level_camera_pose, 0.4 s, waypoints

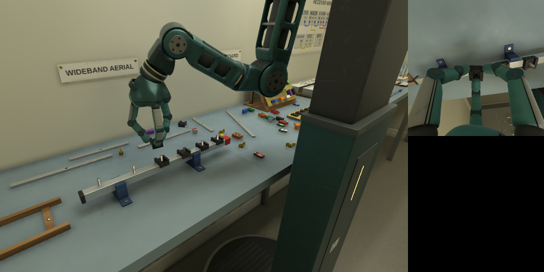R -126 261 528, 3 100 -5, 100 -3 -5, 26, tips 0 -22 152, 20 11 152, -17 10 152. Base. Camera 368, 0 44 90, 100 0 0
R468565382503600495600497495026t500500500i500500500m500500500 B500500500

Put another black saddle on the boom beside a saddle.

R459566365506599486599496514011t501510496i489488493m502497498
